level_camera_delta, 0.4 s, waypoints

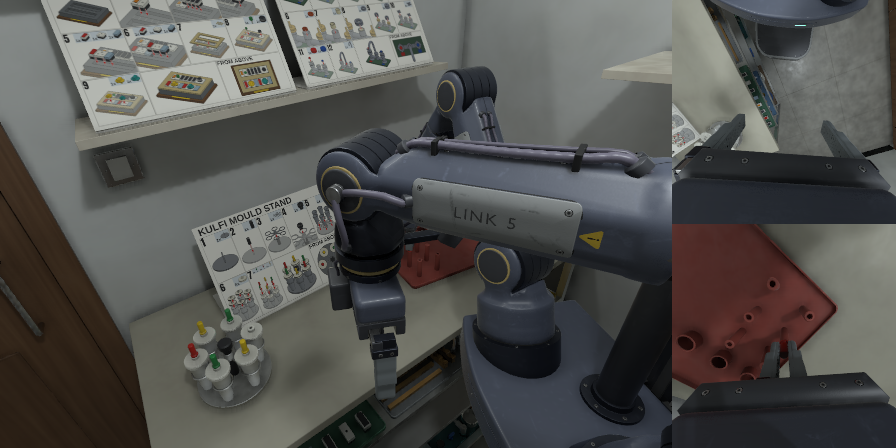R 174 639 911, 0 100 0, -39 0 -92, 11. L 16 351 296, 0 100 0, 11 0 -99, 110. Base. Camera 727, -4 51 86, 100 9 0

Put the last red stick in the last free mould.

R499440499500500500489 L500500500500500500500 B500500500
